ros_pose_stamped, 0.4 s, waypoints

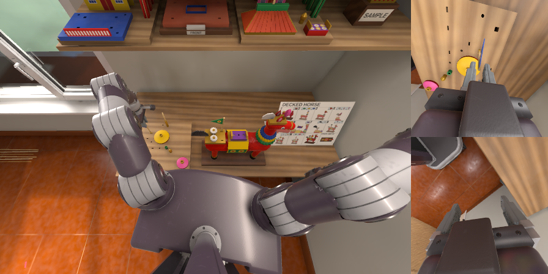R 218 -424 212, 2 -1 -100, 93 -36 2, 94. L 444 459 155, 0 0 -100, 98 18 0, 19. Base. Camera 5 10 962, 45 8 -89, 17 -99 0
right_pose: {position: {x: 0.2177, y: -0.4239, z: 0.2115}, orientation: {x: 0.824, y: 0.566, z: 0.004, w: 0.009}}
right_gripper: {position: 0.0940}
left_pose: {position: {x: 0.4441, y: 0.4593, z: 0.1552}, orientation: {x: 0.642, y: 0.767, z: 0.002, w: 0.001}}
left_gripper: {position: 0.0192}
base: {forward: 0.0000, left: 0.0000, turn_left: 0.000}

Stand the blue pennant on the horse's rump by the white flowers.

right_pose: {position: {x: 0.2177, y: -0.4238, z: 0.2115}, orientation: {x: 0.824, y: 0.566, z: 0.004, w: 0.008}}
left_pose: {position: {x: 0.4437, y: 0.4591, z: 0.0951}, orientation: {x: 0.642, y: 0.767, z: 0.004, w: 0.002}}
